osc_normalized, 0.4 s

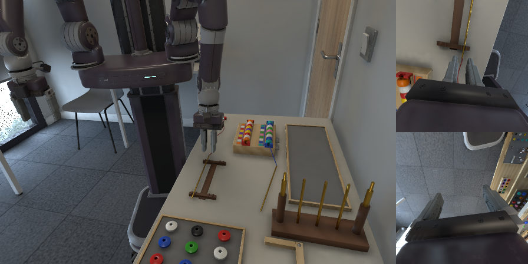R 316 -266 203, 0 0 -100, 0 100 0, 94. L 306 269 42, 20 -5 -98, -25 -97 0, 22. Base. Camera 1039 290 519, -87 -6 -49, -3 100 -8

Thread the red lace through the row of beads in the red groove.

[0.000, 0.000, 0.000, 0.000, 0.000, 0.000, -1.00, 0.021, -0.006, -0.145, -0.002, 0.006, 0.010, 0.54, 0.000, 0.000, 0.000]
